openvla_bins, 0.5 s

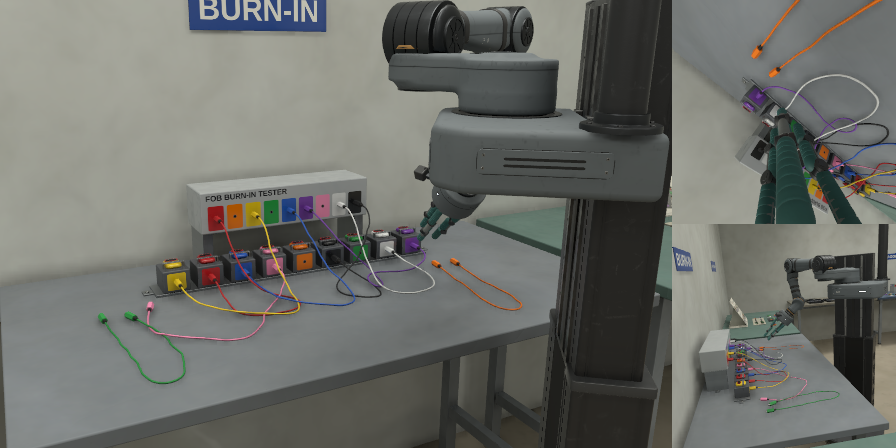R 212 15 1508, -27 49 83, 25 87 -43, 28. Base. Camera 526, 0 -96 -26

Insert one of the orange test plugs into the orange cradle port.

179 168 156 128 134 131 56 128 128 128
